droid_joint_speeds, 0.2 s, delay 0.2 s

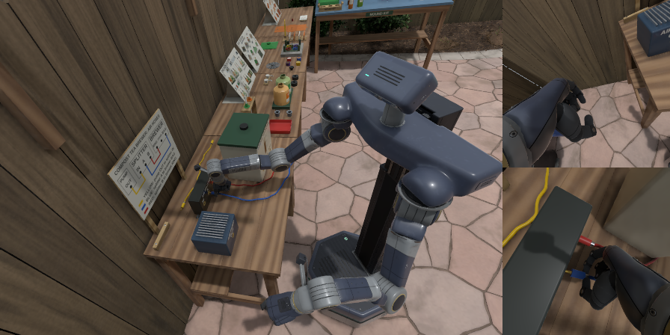R joints 25 55 -24 44 5 -95 122, 611 -402 837, 37 23 -90, -55 -73 -41, 0, tips 16 36 106, 23 55 109, 6 45 62, -10 43 56, -22 42 51. L joints 38 39 -30 97 37 -93 -1, 537 239 966, -3 -17 -98, -98 19 0, 15, tips 17 -26 107, 17 -68 108, 6 -43 74, -10 -40 66, -21 -39 60. Torso joints 588. Base. Camera 594 502 1868, -14 -69 -71, -93 33 -14

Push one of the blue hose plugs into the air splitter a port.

[-0.05, 0.14, 0.02, -0.25, 0.01, 0.10, -0.02, 1.00, 0.008, 0.022, -0.021, 0.009, -0.019, -0.021, 0.000, 0.000, 0.000, 0.000, 0.000, 0.000, 0.000, 0.000, 0.000, 0.00, 0.00, 0.00, -0.01, 0.00, 0.00, 0.00, 0.84, 0.000, 0.000, 0.000, 0.000, 0.000, 0.000, 0.000, 0.000, 0.000, 0.000, 0.000, 0.000, 0.000, 0.000, 0.000, 0.000, 0.000, 0.000, 0.00]
